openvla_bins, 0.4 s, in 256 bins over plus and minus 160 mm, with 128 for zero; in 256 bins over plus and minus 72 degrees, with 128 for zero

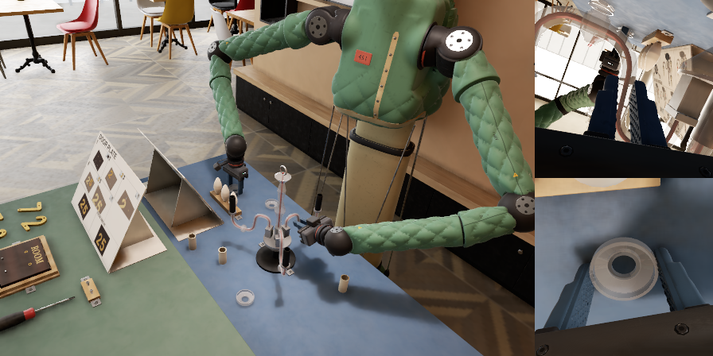R -138 44 1756, -6 83 55, -69 -43 58, 55. L 109 153 1408, -51 -19 84, -81 43 -40, 12. Base. Camera 1028, 5 -83 -55

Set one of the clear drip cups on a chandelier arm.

128 128 128 128 128 128 106 128 128 128 128 128 129 81 128 128 128
